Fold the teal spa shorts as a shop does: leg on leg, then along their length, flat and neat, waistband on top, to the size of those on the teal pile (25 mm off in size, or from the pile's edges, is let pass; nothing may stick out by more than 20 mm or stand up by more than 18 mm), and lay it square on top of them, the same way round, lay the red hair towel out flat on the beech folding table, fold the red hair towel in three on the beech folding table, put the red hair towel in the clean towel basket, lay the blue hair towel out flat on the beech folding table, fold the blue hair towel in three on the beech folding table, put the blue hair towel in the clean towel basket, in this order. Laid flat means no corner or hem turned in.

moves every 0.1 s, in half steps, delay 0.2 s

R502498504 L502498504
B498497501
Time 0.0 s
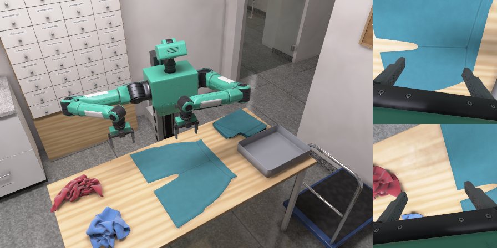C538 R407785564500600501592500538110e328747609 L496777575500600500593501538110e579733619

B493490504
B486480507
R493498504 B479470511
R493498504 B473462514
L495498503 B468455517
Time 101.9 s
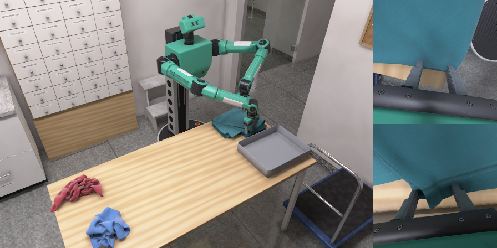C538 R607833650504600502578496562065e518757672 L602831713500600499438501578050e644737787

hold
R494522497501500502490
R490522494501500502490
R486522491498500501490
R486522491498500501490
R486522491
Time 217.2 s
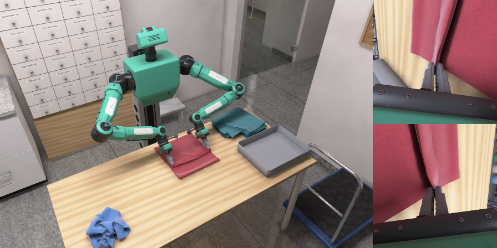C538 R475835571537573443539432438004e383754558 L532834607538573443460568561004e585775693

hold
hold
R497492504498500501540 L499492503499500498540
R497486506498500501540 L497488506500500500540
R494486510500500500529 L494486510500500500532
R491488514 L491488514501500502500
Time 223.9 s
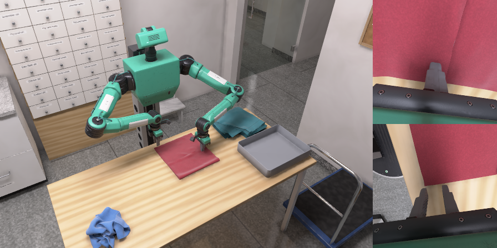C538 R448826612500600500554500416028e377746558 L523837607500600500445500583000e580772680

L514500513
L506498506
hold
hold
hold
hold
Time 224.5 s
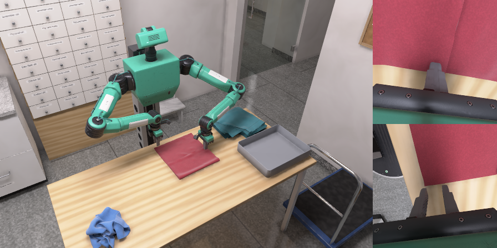C538 R448826611500600500554500416028e377746558 L527837611500600500445500583000e583771685

L495482512500500500528
L488464524
L480456538
L473460551
L467472561
L463484567
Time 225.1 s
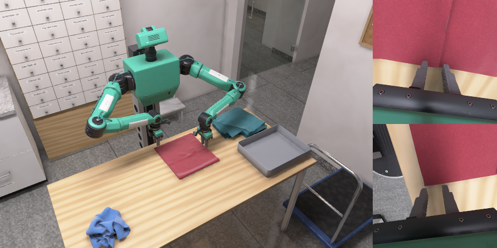C538 R448826611500600500554500416028e377746558 L525831615500600500445500583028e585769687

L459492572
L454492575
L451494578
L450496581
L458498570
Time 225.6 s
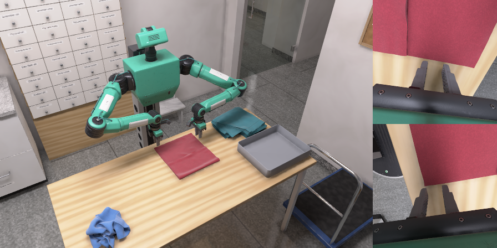C538 R448826612500600500554500416028e377746558 L515827633500600500445500583028e586770693

L469498553
L481498528
hold
hold
hold
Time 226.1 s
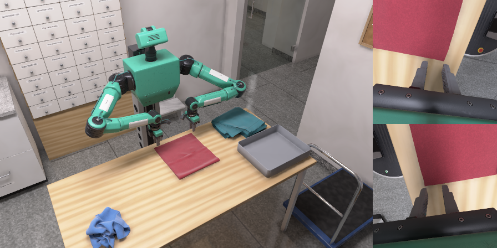C538 R448826612500600500554500416028e377746558 L506826648500600500445500583028e586773695

L499498503
R499500503 L499500503
R499506503 L499506503
R497514504 L498512501e503500501
R497522504 L496520502
R497528504e507512501 L496526502
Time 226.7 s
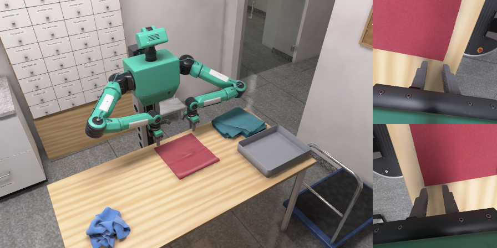C538 R448827612500600500554500416028e377746558 L506827648500600500445500583028e586773695

R497534506 L497532504
R497538506 L498536505
R497536506 L496536505
R496532505 L497530504
R496526505 L497522504
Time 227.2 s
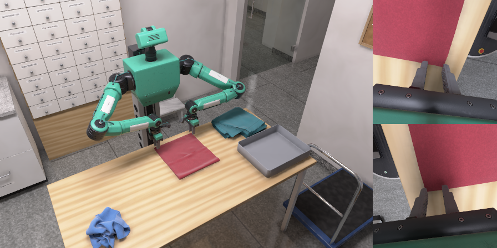C538 R447835613500600500554500416028e378751559 L505835649500600501445500583028e585776696

R497518504 L499516503
L498508501
R499502503
R499504503
hold
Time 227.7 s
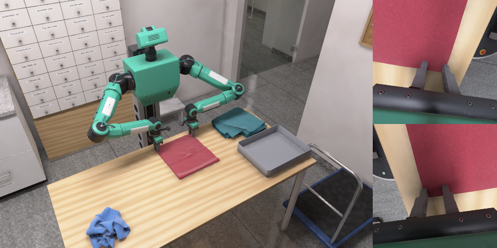C538 R447841613500600500554500416028e378755559 L505840649500600500445500583028e584779697

R499504503500500500497 L498502501500500500497
R499504503500500500508 L498502501500500500508
R499502503500500500497 L499502503500500500497
hold
R499504503500500500497
L499502503500500500508
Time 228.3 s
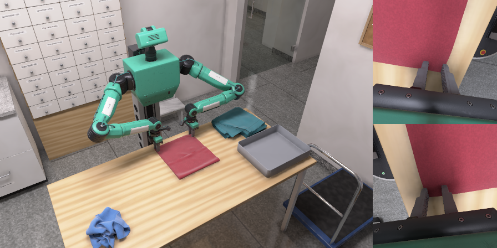C538 R447841613500600500554500416022e378755559 L505840649500600500445500583025e584779697

R499502503500500500497 L499502503500500500497
hold
R499504503500500500497 L498502501500500500497
hold
R499504503503500501497 L499502503501500502497
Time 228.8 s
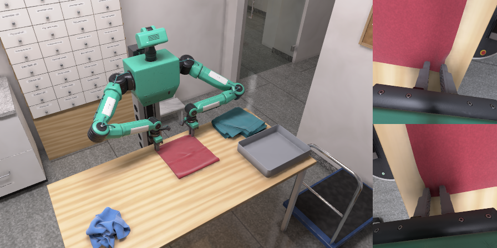C538 R447841613500600499554499416018e379755559 L505840649500600500445500583020e584779698

hold
R498504501500500500500 L499502503500500500497
hold
R498504501500500500497 L499502503502500499497
R498504501500500500508
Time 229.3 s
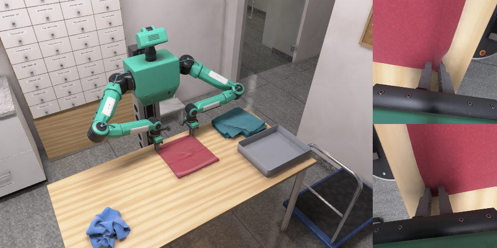C538 R447841613500600500554500416014e378755559 L505840649500600500445500583013e584779698

R498504501500498500508
L500502500500500500500
hold
hold
hold
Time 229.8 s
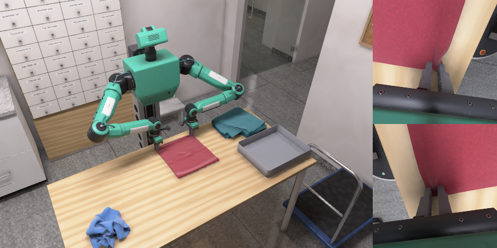C538 R447841613500600500554500416012e378755559 L505840649500600500445500583011e584779697

hold
R499504503501500502505 L499502503500500500497
hold
R498504501500500500505 L499502503500500500497
hold
R498504501500500500505
hold
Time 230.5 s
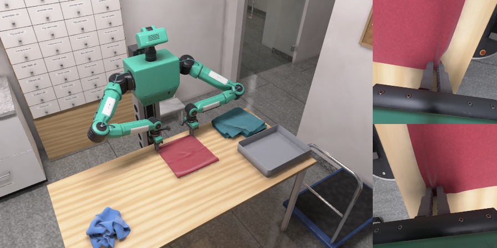C538 R447841613500600500554500416008e378755559 L505840649500600500445500583008e584779698

hold
hold
R500498500501500502492 L500496500502500499497
R500492500 L502490499503500501500
R500484500503500501500 L502482499
R500474500504500503500 L502476499504500503500
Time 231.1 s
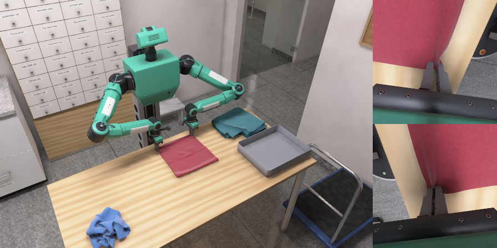C538 R447840613500600500554501416003e378755559 L505839649500600500445500583007e584779697

R499470498504500503500e501474497 L501472497504500503497
R501474497504500503500 L501472497504500503500
R501478497 L502478499
R502484499501500502500 L500484500503500501500
R500490500501500502500 L500490500503500501497
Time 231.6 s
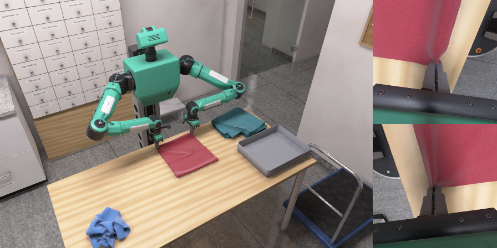C538 R447834613498600504554504416003e378750558 L505833648497600503445496583003e585776696

R498496501
hold
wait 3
L496500502
hold
hold
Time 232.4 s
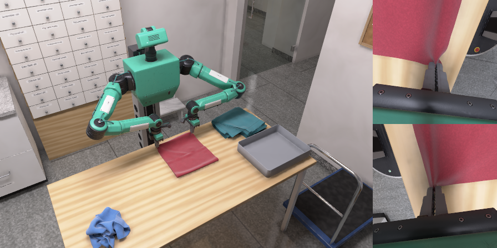C538 R448833612497600504554505416003e378749558 L506832648497600505445495583002e585775696

hold
R501488497503500501500 L504490498503500501500
R503476494506500503500 L505478493506500503500
R508466489508500507500 L508466489508500507500
R510462485511500508500 L510460485511500508500
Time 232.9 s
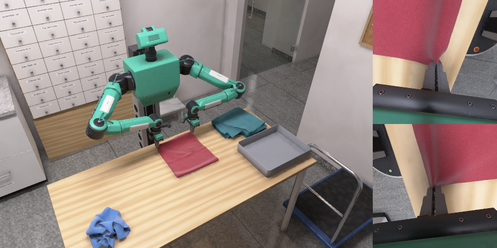C538 R448831612497600506554506416003e377749558 L506831647497600506445493583002e585775695

R515456481514500509500 L515456478514500509500
R517454473515500510500 L517454473516500509500
R521450464517500511500 L523450463517500511500
R528450455518500513500 L528450455520500512500
R533458451521500514500 L533458451521498514500e497474472
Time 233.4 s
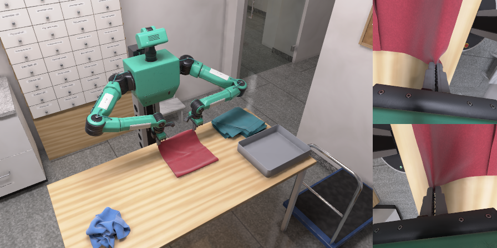C538 R452821606489598517553520418003e377742558 L509820641489598517446479582002e587769693

R533470448521500514500 L535470447521500514500
R536478444521500514500 L538478443521500514500
R537484442518500513500e548504497 L539484441520500512500
R539490438518500513500e554504498 L540490440518500513500e484480454
R538496439517500511500 L539496441517500511500e482472450
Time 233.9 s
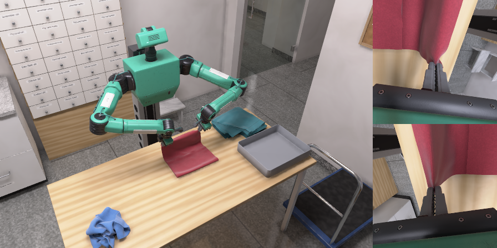C538 R461812592477591536549542424003e383740557 L519811627477590536450457575002e585764685

R539504441517500511500 L540504440516500509500e479464443
R537514442515500510500 L539514441515500510500e473476442
R537524442512500510500 L537522442515500510500e467480438
R536530444512500510500 L536530444514500509500e461490439
R532536449511500508500 L533534448510500506500e457492441
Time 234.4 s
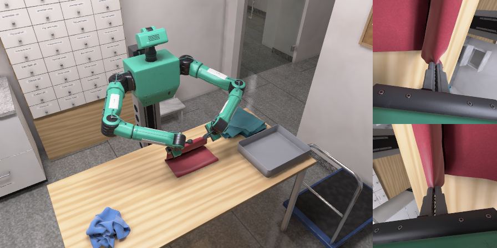C538 R471813575469581550544559432003e398743558 L530812610467581549456441567002e580757672

R527538454507500505500 L532538453506500503500e455500442
R524542460505500504500 L526540459504500503500
R521544466502498504500 L522542465504500503500
R517542473501498502500 L520542473504500503500
R514538479501500502500 L516538480
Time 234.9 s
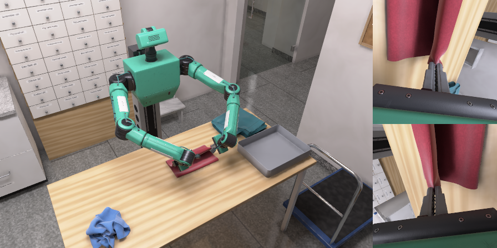C538 R480823562464574557540567438003e415752561 L538822597463574555459433562002e570756658

R509532484 L510532485502500499500
R505524488 L506524490
R502512495 L503514496
hold
R499498503
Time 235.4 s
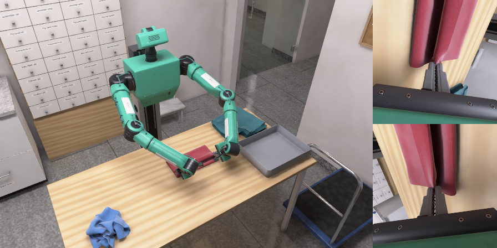C538 R483832557464573558539568438003e425759566 L542831592462573557460432561002e561763651

hold
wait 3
L499496503
hold
hold
hold
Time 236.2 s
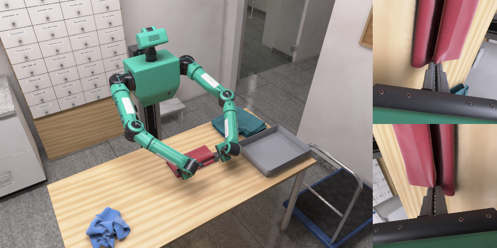C538 R483832557464573557539568438003e425759566 L542831591462573557460432561002e561763650

R500492500497500499537 L500492500497500499538
R503486496496500497500 L503486496496500497500
R504484491494500497500 L505484493493500495500
R509488486490500494500 L507488487490500494500
R511490483486500491500 L511490483486500491500
R510490481485500490500 L513490482485500490500
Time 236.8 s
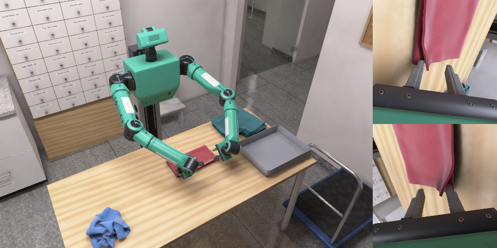C538 R484830555465576555541565436040e425757565 L543829590464576554458435564040e562761651

R510490481483500489500 L513490482483500489500
R512488480482500487500 L512490480483500489500
R513488482480500488500 L512490480482500487500
R510488481479500486500 L511488483479500486500
R508486485479500486500 L509486486479500486500
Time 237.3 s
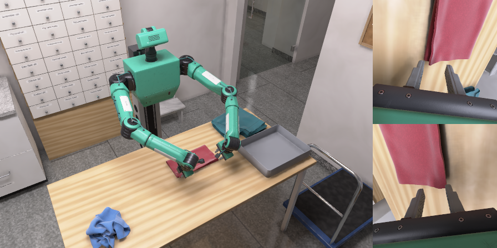C538 R488828550473586542547550427040e422753564 L546827584472586542452449572040e564757652

R506482490482500487500 L506482490480500488500
R505480493483500489500 L505480493483500489500
R503478494484500491500 L504480495485500490500
R503480496486500491500 L503480496486500491500
R502480499489500492500 L501480497487500493500
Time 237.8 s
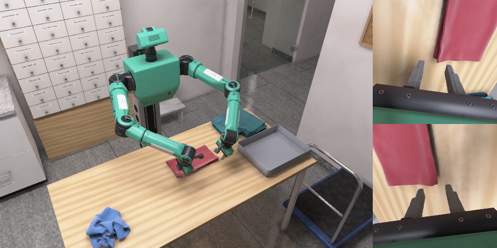C538 R490824546483595526551531420040e415746561 L549823581482595526448468579040e570751657

R500482500490500494500 L500482500490500494500
R500484500493500495500e495486498 L498484501493500495500
Re503490501
R498496501499500498500
hold
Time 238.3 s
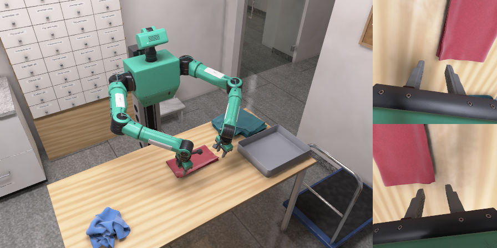C538 R491820545489598518553521418040e410742560 L549819580488598518446479581040e574747660

L499500503
R499496503500500500540 L499496503499500498540
R495496512497500499540 L492498511496500497540
R489498522496502497540 L484498520496500497540
R483502532494502497524 L478500527496502497524
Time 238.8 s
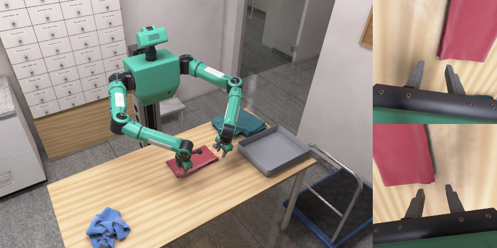C538 R491820545489598518553521418050e410741559 L549819580489598517446480582050e574746661

R481504537494500497500 L474502532494502497500
R479508541493500495500 L471508536491502496500
R479512545492502493500 L469512539490502494500
R478518544490502494500 L471518538490502494500
R481520540490500494500 L471522536490502494500
